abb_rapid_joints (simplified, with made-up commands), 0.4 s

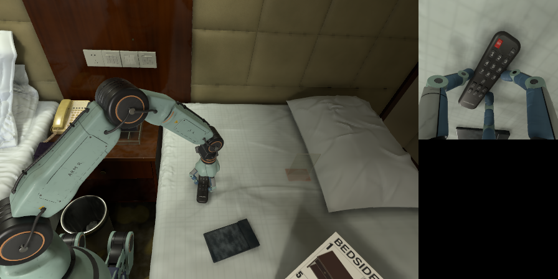R joints 56 42 90 17 43 28, 299 -467 585, -1 0 -100, -11 -99 0, 53, tips 0 -38 146, 27 18 145, -27 18 145. Torso joints 17. Base. Camera -297 -386 1444, 70 -9 -71, -6 -100 7
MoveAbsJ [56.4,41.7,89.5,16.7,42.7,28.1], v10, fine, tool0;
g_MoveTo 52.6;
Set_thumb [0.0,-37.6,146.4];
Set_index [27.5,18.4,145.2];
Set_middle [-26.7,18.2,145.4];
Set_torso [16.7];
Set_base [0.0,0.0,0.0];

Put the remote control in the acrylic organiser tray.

MoveAbsJ [57.4,37.1,89.5,15.5,47.4,29.1], v150, fine, tool0;
g_MoveTo 35.1;
Set_thumb [0.0,-26.6,144.5];
Set_index [21.0,11.7,143.3];
Set_middle [-20.3,11.5,143.5];
Set_base [-0.1,0.0,0.0];
